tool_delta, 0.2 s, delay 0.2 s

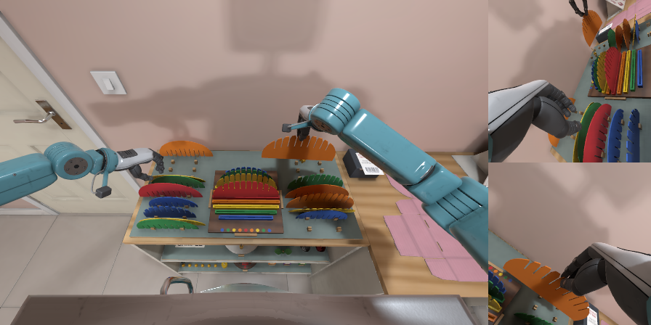R 176 425 437, 3 99 10, 10 -10 99, 0, tips 15 39 124, 21 52 125, 4 53 125. L -283 511 354, 9 99 11, -64 14 -75, 20, tips 15 -29 125, 21 -64 126, 4 -64 125. Base. Head 0 52. Camera 725, 0 79 61, 100 0 0

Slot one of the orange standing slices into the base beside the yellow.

R591466498501499497500t501509497i500493497m500497499 L500500500500500500500t500500499i500499499m500499500 E499500
